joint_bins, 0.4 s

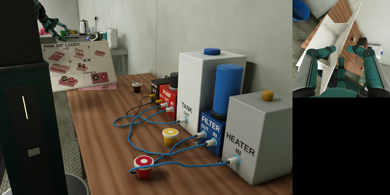R joints 31 23 108 -20 -101 123, 369 -341 298, -45 -60 -66, -86 10 50, 34, tips 0 -25 153, 22 12 152, -22 12 153. Torso joints 810. Base. Camera -1186 79 450, 78 -52 -35, -56 -83 0

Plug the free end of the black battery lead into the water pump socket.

143 119 128 136 140 120 55 128 130 128 127 127 128 129 127 128 128 128 128 128
